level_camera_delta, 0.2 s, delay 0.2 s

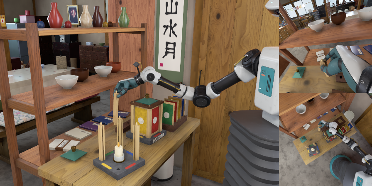R -124 395 1333, -52 66 -54, -72 0 69, 8, tips 15 29 124, 16 58 125, 7 45 62, -10 43 56, -22 41 51. Base. Camera 640, 0 27 96, 100 -1 0

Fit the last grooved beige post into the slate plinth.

R500499497500500500492t502518495i503483494m500500500r500499500l501500500 B540571456
